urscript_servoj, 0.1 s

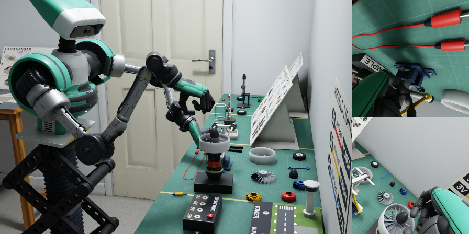R joints 52 13 -6 107 27 -104 6, 575 -178 241, 12 10 -99, 96 23 14, 10, tips 18 29 106, 18 64 108, 6 44 74, -10 40 66, -21 40 59. L joints 81 36 -97 102 9 -44 -47, 625 31 80, 100 7 -4, -2 71 70, 1, tips 18 -34 106, 19 -55 107, 7 -45 63, -11 -43 56, -22 -41 51. Torso joints 236. Base. Camera 818 -1401 617, -24 93 -29, 97 25 -2
servoj([0.9107, 0.2315, -0.1058, 1.8759, 0.4640, -1.8104, 0.1070]) # right
rq_move(230) # right
set_thumb([0.018, 0.029, 0.106]) # right
set_index([0.018, 0.064, 0.108]) # right
set_middle([0.006, 0.044, 0.074]) # right
set_ring([-0.010, 0.040, 0.066]) # right
set_little([-0.021, 0.040, 0.059]) # right
servoj([1.4074, 0.6239, -1.6871, 1.7797, 0.1491, -0.7621, -0.8156]) # left
rq_move(254) # left
set_thumb([0.018, -0.034, 0.106]) # left
set_index([0.019, -0.055, 0.107]) # left
set_middle([0.007, -0.045, 0.063]) # left
set_ring([-0.011, -0.043, 0.056]) # left
set_little([-0.022, -0.041, 0.051]) # left
set_torso([0.236])
set_base([0.000, 0.000, 0.0000])

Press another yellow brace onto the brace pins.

servoj([0.9105, 0.2316, -0.1056, 1.8772, 0.4641, -1.8113, 0.1073]) # right
servoj([1.4084, 0.6263, -1.6859, 1.7842, 0.1503, -0.7657, -0.8166]) # left
rq_move(245) # left
set_thumb([0.017, -0.032, 0.106]) # left
set_index([0.018, -0.058, 0.107]) # left
set_little([-0.021, -0.041, 0.051]) # left
